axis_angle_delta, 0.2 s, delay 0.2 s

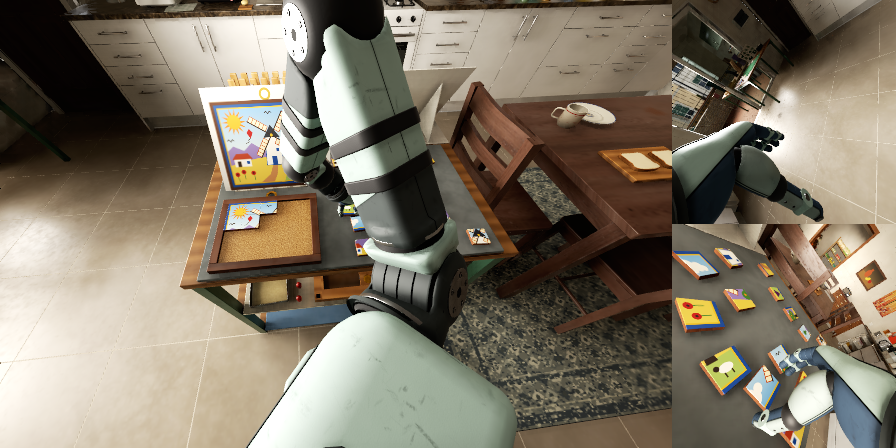R 288 -405 72, 1 0 -100, -68 -74 0, 62, tips 13 2 104, 20 77 105, 5 76 105, -8 34 55. L 453 379 261, 0 0 -100, -99 -15 0, 81, tips 13 10 103, 18 -89 104, 3 -89 105, -11 -90 102. Base. Head -53 55. Camera 96 -57 576, 34 -46 -82, -80 -60 0

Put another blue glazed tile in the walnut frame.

right position: -2.1 -1.0 -0.3; rotation: -0.05 0.11 0.99 0.5; gripper: 6.2; thumb: 0.0 0.0 0.0; index: 0.0 -0.1 0.0; middle: 0.0 0.0 0.0; ring: 0.0 0.0 0.0
left position: 0.0 0.0 0.0
base: 0.0 0.0 0.0
head: 0.2 0.0
